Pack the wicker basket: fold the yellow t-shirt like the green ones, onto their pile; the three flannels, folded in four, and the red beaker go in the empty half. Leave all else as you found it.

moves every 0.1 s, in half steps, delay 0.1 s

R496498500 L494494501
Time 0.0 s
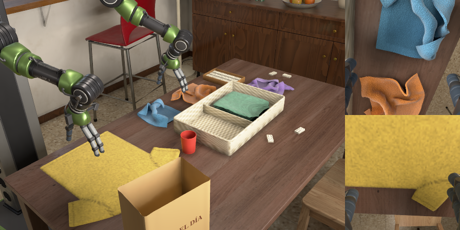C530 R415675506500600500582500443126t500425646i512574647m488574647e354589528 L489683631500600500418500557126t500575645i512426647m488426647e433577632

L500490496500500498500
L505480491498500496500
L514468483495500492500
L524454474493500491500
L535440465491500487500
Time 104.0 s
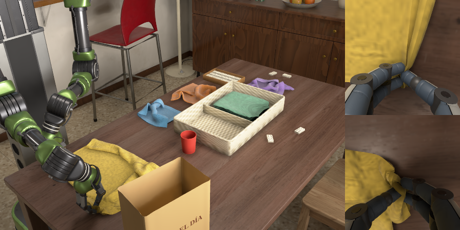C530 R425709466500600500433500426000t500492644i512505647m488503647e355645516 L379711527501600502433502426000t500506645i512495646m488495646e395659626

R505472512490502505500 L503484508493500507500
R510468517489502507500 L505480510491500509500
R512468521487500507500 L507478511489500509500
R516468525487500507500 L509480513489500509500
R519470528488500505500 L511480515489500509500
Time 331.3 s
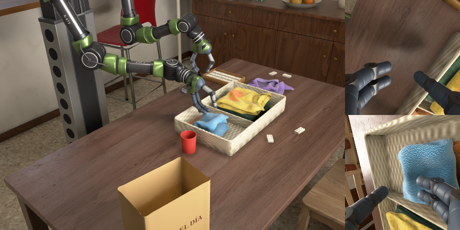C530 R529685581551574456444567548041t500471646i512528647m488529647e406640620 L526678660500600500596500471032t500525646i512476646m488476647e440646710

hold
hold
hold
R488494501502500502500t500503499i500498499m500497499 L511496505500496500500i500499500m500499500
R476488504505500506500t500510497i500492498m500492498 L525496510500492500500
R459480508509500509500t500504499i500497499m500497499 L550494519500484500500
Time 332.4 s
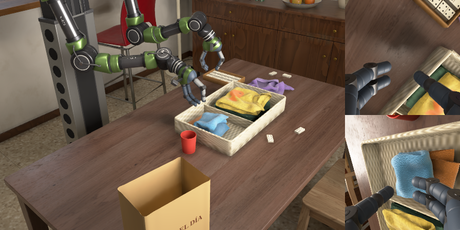C530 R517678584543582463439557555028t500478645i512523646m488522646e396643621 L541677665499600500599501485033t500525646i512475646m488475647e450645706

R403476515520502522500 L592494536500468498500
R403482513520502522500 L586496534500468498500
R401488511520502520500 L579500533500468500500
R400494509518502520500 L577504531500468500500
R398498508518500520500 L573508531500470500500
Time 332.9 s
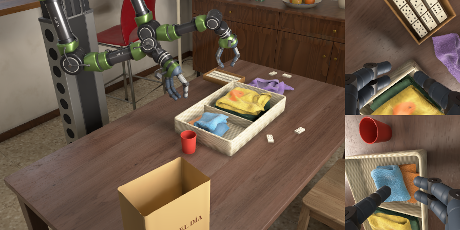C530 R497674588529592475432539562033t500475646i512524646m488524646e384645621 L560677672500600499600500508033t500525646i512475646m488475647e464641701

R396500506516500523500 L569514530500472500500
R396502504518500522500 L565522528500472500500
R394504502518500522500 L563528526500472500500
R394506502518500520500 L559534527500470500500
R392510500516500521500 L555538525500470500500
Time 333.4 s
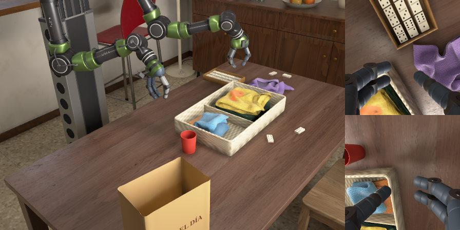C530 R476674589515598487428520566033t500475646i512525646m488524646e372646622 L575680677499600499596501528033t500525646i512475646m488475647e477636699

R398512500516500519500 L548540522500472500500
R407512497514500517500 L540536518502476500500
R425512497511500513500 L529530513500482500500
R445510497509500511500 L519522510500486500500
R466506499 L511512507
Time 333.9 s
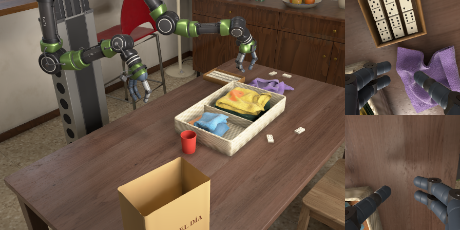C530 R456677589503600498426504567033t500475646i512525646m488524646e361645625 L585688682498600499589502546033t500525646i512475646m488475647e487630698

hold
hold
L498498500
R498500500
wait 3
L498498498
hold
hold
L498502500
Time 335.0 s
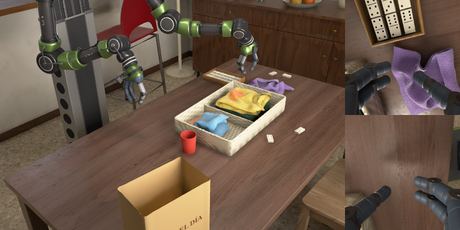C530 R452678589500600500426500568033t500475646i512525646m488524646e359645626 L587690682498600499587502549033t500525646i512475646m488475647e489628698

L498508500
L498516500
L498524500
L498530498
L498536498
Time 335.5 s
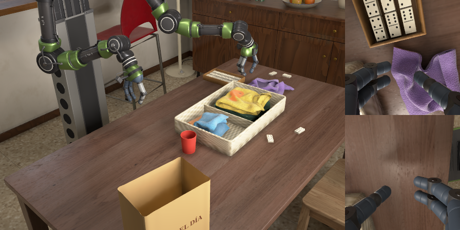C530 R452678589500600500426500568033t500475646i512525646m488524646e359645626 L587693682498600499587502549033t500525646i512475646m488475647e489628698

L498538498
L500540500
L500540500
L498540500
L498540500
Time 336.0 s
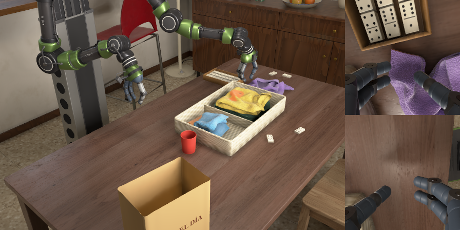C530 R452678589500600500426500568033t500475646i512525646m488524646e359645626 L587703682498600499587502549033t500525646i512475646m488475647e491626697

L498540500
L498536500
L496532498
L498526500
L498518500
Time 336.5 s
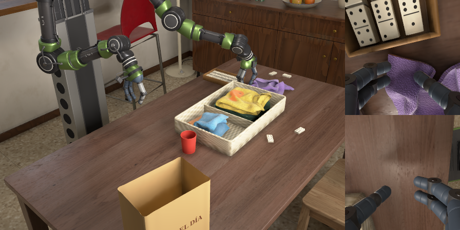C530 R452678589500600500426500568033t500475646i512525646m488524646e359645626 L587710682498600499587502549033t500525646i512475646m488475647e494625696

L498510500
Lt500501500
hold
hold
L496504500500500500500t500496500i500504500m500505500
hold
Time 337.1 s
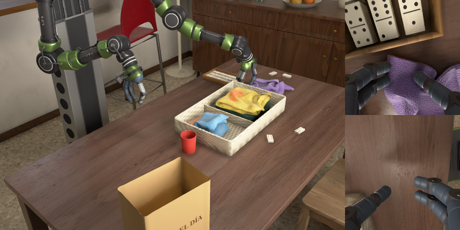C530 R452678589500600500426500568033t500475646i512525646m488524646e360645626 L587711682499600499587502549032t500525645i512475646m488475646e495623696

Lt500496500i500504500m500505500
Lt500496500i500504500m500505500
Lt500496500i500504500m500505500
Lt500496500i500504500m500505500
Lt500496500i500504500m500505500
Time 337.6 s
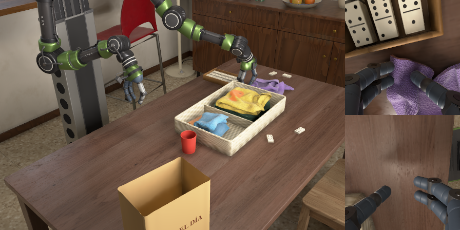C530 R452678589500600500426500568033t500475646i512525646m488524646e360645626 L587711682499600499587501549022t500520645i512480646m488482647e495624696

Lt500496500i500504500m500505500
Lt500496500i500504500m500505500
Lt500496501i500504501m500505500
Lt500496501i500504501m500506500
Lt500495500i500504500m500506500
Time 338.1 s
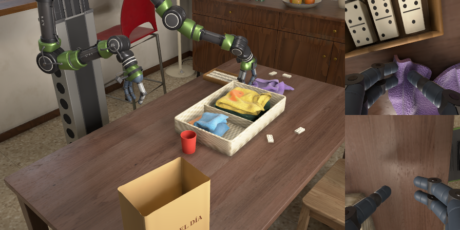C530 R452678589500600500426500568033t500475646i512525646m488524646e360645626 L587711682499600499587502549011t500515645i512486646m488488647e495624696

Lt500494500i500506500m500506500
Lt500494499i500505500m500507499
Lt500499499i500505500m500508499
Li500506500m500504499
Lm500503498
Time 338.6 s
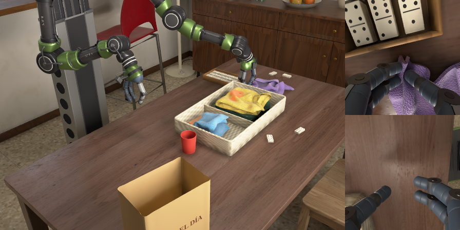C530 R452678589500600500426500568033t500475646i512525646m488524646e360645626 L587711681499600499587502549003t500512646i512492647m488492648e495623696

Li500506499
Lt500494498i500505498m500508497
Lt500482492i500513493m500517493
Lt500472484i500521488m500524487
Lt500470481i500523486m500526485
hold
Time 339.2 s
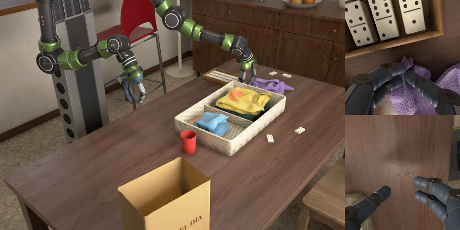C530 R452678589500600500426500568033t500475646i512525646m488524646e360645626 L587711681499600499587502549000t500511645i512496646m488494647e495623696

Lt500471482
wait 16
R496500498500502500500 L498494502
R492500497 L502482500500502498500
R487500493 L506462499499504494500
R483498492500504500500 L510442497499504490500
R481498492 L514422497499506488500
R481498492500504500500 L518412494501508488500
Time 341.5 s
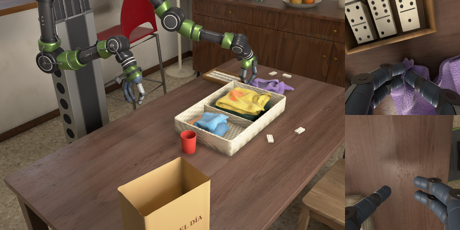C530 R451678588500600500427500568033t500475646i512525646m488524646e359645627 L588707681501600499588500547000t500511645i512496646m488495647e492626697

R483500492 L523406492501510488500
R485500491500502500500 L527408489499512488500
R487500493500502500500 L531406489499514488500
R489500495500504500500 L531406491499514486500
R489500495 L531404491499514486500
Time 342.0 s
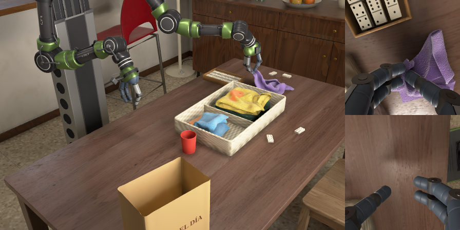C530 R448678587500600500429500570033t500475646i512525646m488524646e357644628 L594689680509600498591492541000t500511645i512496646m488495647e489628697

L527406491499514486500
R492498497 L522406494499514488500
R492498497500502500500 L514404495499514488500
R491498495 L506400497499512488500
R489500495 L500396498499512488500
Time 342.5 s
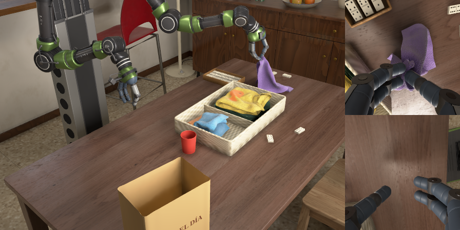C530 R446678586500600500430500571033t500475646i512525646m488524646e356644629 L599670678518598496593484532000t500511645i512496646m488495647e490628698

R492500497498502500500 L496392500499510488500
R492500497 L496386500501510490500
R492498497 L494382501501510490500
R492498497500502498500 L494380501501510490500
R492500497 L494384501501510490500
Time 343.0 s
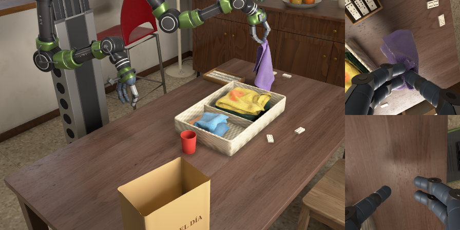C530 R445678585499600499431500572033t500475646i512525646m488524646e355644629 L600648678526596494594477525000t500511645i512496646m488495647e490627698

R492500497 L494388501499510490500
R492500497500502500500 L492396501499510490500
R492500497 L492406501499510490500
R492500497 L490424501501510488500
R492500497500502500500 L490438501501510490500
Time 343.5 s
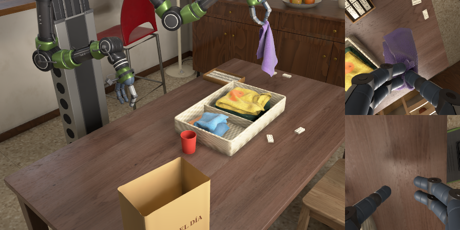C530 R444678584500600500432500573033t500475646i512525646m488524646e354644630 L599626678532594491594470519000t500511645i512496646m488495647e494625698

R491498495 L480452504499510492500
R489498495 L467462507500510496500
R489498495500502500500 L441470514498508498500i500522487
R489500495 L419476518498508500500
R489498495500502500500 L397478520498508500500
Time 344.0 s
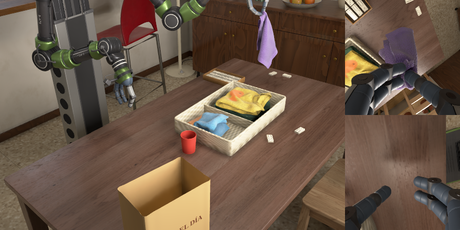C530 R442678584500600500432500574033t500475646i512525646m488524646e354643631 L595616679536593489593465512000t500511645i512496646m488495647e493625699

R489498495500502500500 L383480519498508500500
R489498495 L377484516498508502500
R489500495500502500500 L379486511498508502500
R489500495 L390490500500510502500
R492500497500502500500 L403494491500510502500
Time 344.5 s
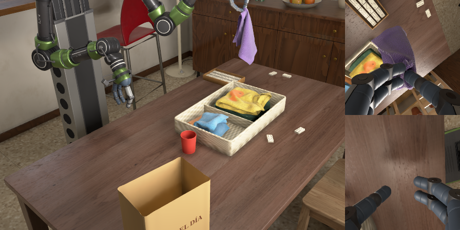C530 R441678583500600500433500574033t500475646i512525646m488524646e353643632 L572612683535592486593465508000t500511645i512496646m488495647e483633702

R492500497500502500500 L414498478500512502500
R492500497 L419500469502514502500
R492500497500502500500 L420502461502516502500
R492498497 L419504453504516502500
R492498497 L417504448502516502500
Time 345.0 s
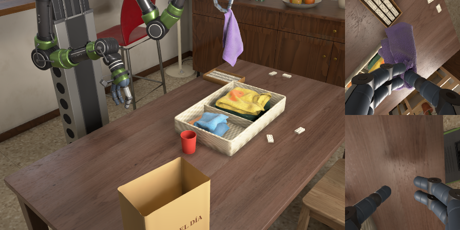C530 R439678582500600500434500575033t500475646i512525646m488524646e353643632 L554612678534593484594466500000t500511645i512496646m488495647e473638701

R492500497 L416504444502516502500
R492500497500502500500 L416506440502516502500
L418506435504518500500
R494498497 L421508431504518500500
R494500497 L423508429502516500500
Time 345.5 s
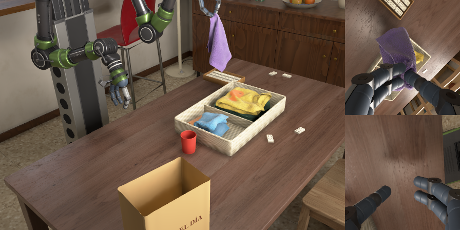C530 R438678581500600500435500576033t500475646i512525646m488524646e352643633 L538613667531593482594467488000t500511645i512496646m488496646e464641699

R492500497500502500500 L427508427502516502500
L429508424502516502500
R494498499 L435508424502516502500
R494498499 L439508423502514502500
R494498497 L443508423502512504500
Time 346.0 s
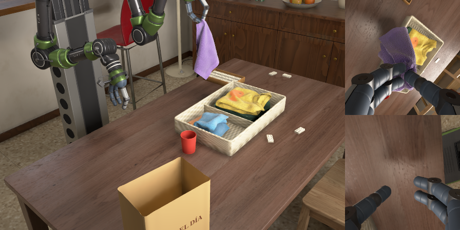C530 R437678580500600500436500577033t500475646i512525646m488524646e352643633 L523615652529594481592467477000t500511645i512496646m488496646e456642695

R494500499500502500500 L445508423502510504500
R494500499 L445508423502508504500
R494500499 L445510423500508504500
R494498499 L445510425500508504500
R494498499 L445512423501510506500
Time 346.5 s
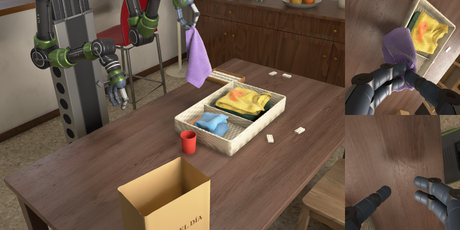C530 R436678580499600500436500577033t500475646i512525646m488524646e351642634 L511617636526595481590470470000t500511645i512496646m488496646e453641690

R494498499500502498500 L445512423503510506500
R494498499 L445512423503510506500
R494498499 L445514423502508504500
R494498499 L447514423500508504500
R494500499 L445514423500508504500
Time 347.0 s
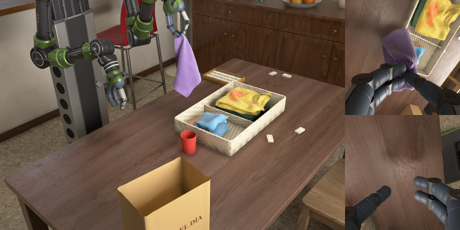C530 R435678579500600500437500578033t500475646i512525646m488524646e351642635 L500620620521596481589473464000t500511645i512496646m488496646e450640683

R494500499500502500500 L447514423500508504500
R494500499 L449512428502508504500
R494498499 L454512436502508504500
L463510449
L473508464500504502500
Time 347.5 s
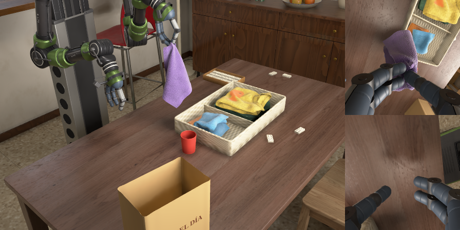C530 R434678578500600500438500578033t500475646i512525646m488524646e351642635 L489623604518597482588476459000t500511645i512496646m488496646e447638676

L484504479
L491500493498502502500
hold
hold
hold
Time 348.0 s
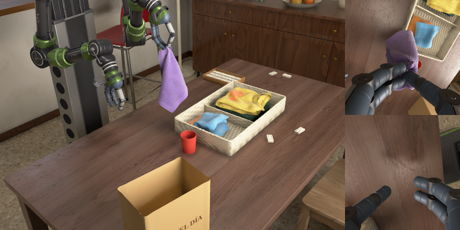C530 R434678578500600500438500578033t500475646i512525646m488524646e351642636 L485624599516597481588478457000t500511644i512496646m488496646e446637674

hold
hold
L500500504
hold
hold
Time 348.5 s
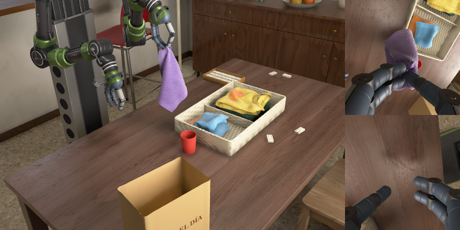C530 R434678578500600500438500578033t500475646i512525646m488524646e351642636 L485624599516597481588478457000t500511644i512496646m488496646e446637674

L500498504
hold
hold
hold
hold
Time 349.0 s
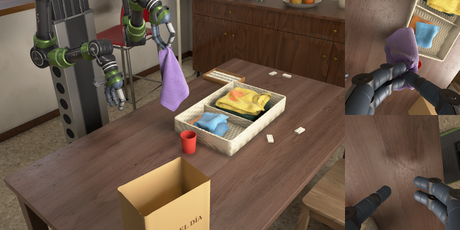C530 R434678578500600500438500578033t500475646i512525646m488524646e351642636 L486624600515597481588478457000t500511644i512496646m488496646e447637674

hold
hold
hold
hold
hold
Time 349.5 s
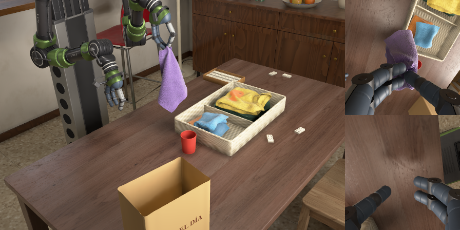C530 R434678578500600500438500578033t500475646i512525646m488524646e351642636 L486624600516597481588478457000t500511644i512496646m488496646e447637674

hold
hold
hold
hold
hold
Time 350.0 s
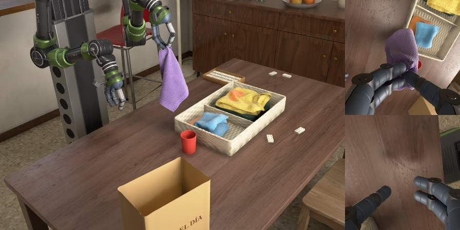C530 R434678578500600500438500578033t500475646i512525646m488524646e351642636 L486624600516597481588478457000t500511644i512496646m488496646e447637674

hold
hold
hold
hold
hold
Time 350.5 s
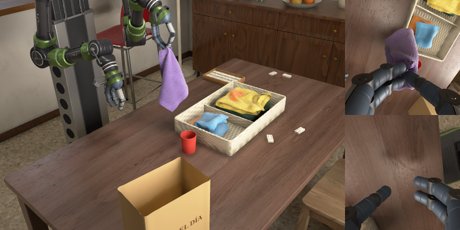C530 R434678578500600500438500578033t500475646i512525646m488524646e351642636 L486624600516597481588478457000t500511644i512496646m488496646e447637674

hold
R504498502500502496500
R510496503501506490500
R520494504504510482500
R529490505508512475500
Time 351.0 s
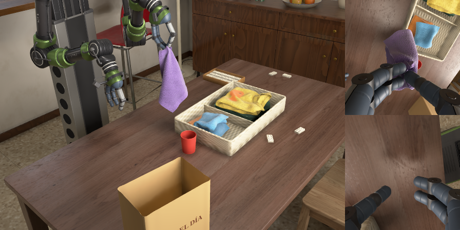C530 R434678578502600500439501579033t500475646i512525646m488524646e350642636 L486624600516597481588478457000t500511644i512496646m488496646e447637674

R537488507509514469500
R541488508511516463500
R541488510510520461500
R539488512510520459500
R538488515510520459500
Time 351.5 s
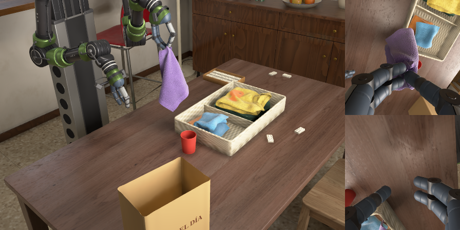C530 R442676579524597505448508585033t500475646i512525646m488524646e349641638 L486624600515597481588478457000t500511644i512496646m488496646e447637674

R538486515510520459500
R536488517510520459500
R534488519510520459500
R530488521510520459500
R526488524510520459500
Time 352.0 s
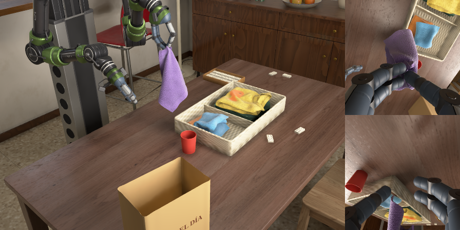C530 R451673582551586506465515592033t500475646i512525646m488524646e343639641 L486624600515597481588478457000t500511644i512496646m488496646e447637674

R521488526510520459500
R517490529510520459500
R515490533510518457500
R513490533512518457500
R511490535512518459500
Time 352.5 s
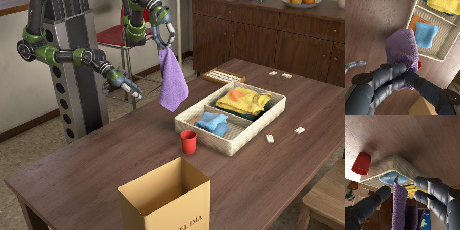C530 R456670587576565502485516598033t500475646i512525646m488524646e332634641 L486624600515597481588478457000t500511644i512496646m488496646e447637674

R512490537512520459500
R512488537512520459500
R510488539510520457500
R506488540510520457500
R504486542510520457500
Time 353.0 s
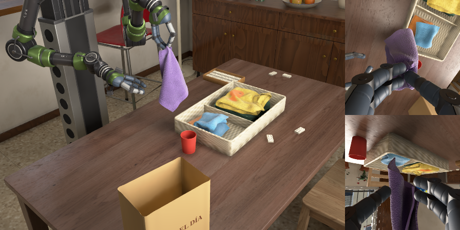C530 R459668594591541494502510600033t500475646i512525646m488524646e325632630 L486624600515597481588478457000t500511644i512496646m488496646e447637674

R502486540510518459500
R500486538509516463500
R499488532507512471500
R498492524504510480500
R498494516503506488500
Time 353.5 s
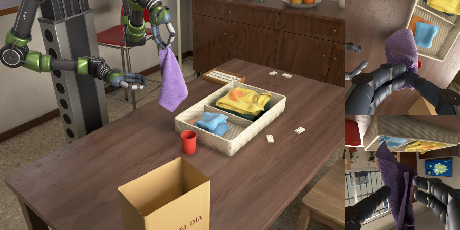C530 R459666601597519486514502599033t500475646i512525646m488524646e325632616 L486624599516597481588478457000t500511644i512496646m488496646e447637674

hold
hold
hold
R500500502
hold
hold
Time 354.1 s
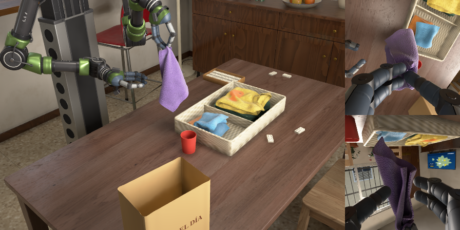C530 R459665602598514483517500599033t500475646i512525646m488524646e327633612 L486624600516597481588478457000t500511644i512496646m488496646e447637674

hold
hold
hold
hold
hold
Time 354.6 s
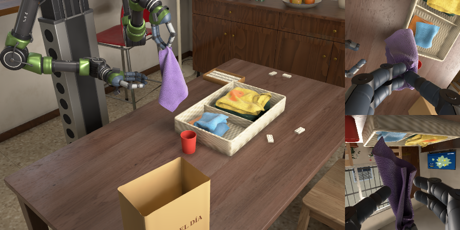C530 R459665602598514483517500599033t500475646i512525646m488524646e327633613 L486624599516597481588478457000t500511644i512496646m488496646e447637674

hold
hold
hold
hold
hold
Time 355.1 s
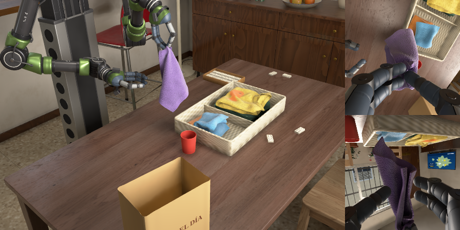C530 R459665602598514483517500599033t500475646i512525646m488524646e327633613 L486624599516597481588478457000t500511644i512496646m488496646e447637674

hold
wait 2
R502498502t500506500i500495500m500496500
R506496501500502500500
R512494501t500506500m500496500
R518494500500504500500t500505500i500495500m500496500
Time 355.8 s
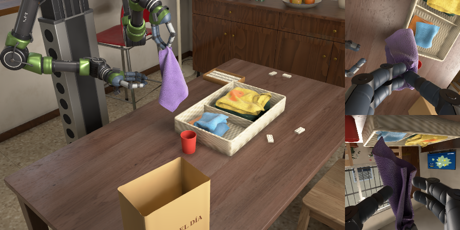C530 R460665602598514483517500599026t500479646i512521646m488522646e327633613 L486624599516597481588478457000t500511644i512496646m488496646e447637674

R524494498500504500500m500496500
R528494497500506500500i500496500m500496500
R530494497t500503499i500499500m500499500
R530494497500506500500t500507498i500496499m500496499
R530496495500506500500t500499500i500499500m500498500
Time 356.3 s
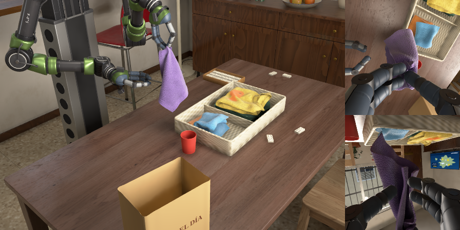C530 R464664601597514480520500598015t500484646i512516646m488517646e332636614 L486624599516597481588478457000t500511644i512496646m488496646e447637674

R530496495500506500500t500498500
R530498495500506500500t500497501
R530498497500506500500
R530498497
R530500495
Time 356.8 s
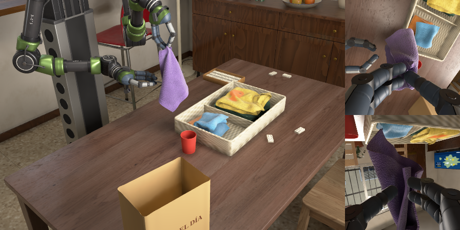C530 R471664600596514476524500597014t500484645i512515646m488515646e338639616 L486624600516597481588478457000t500511644i512496646m488496646e447637674

R529500493498502500500
R529502493
R530502495
R530504495
R528502497
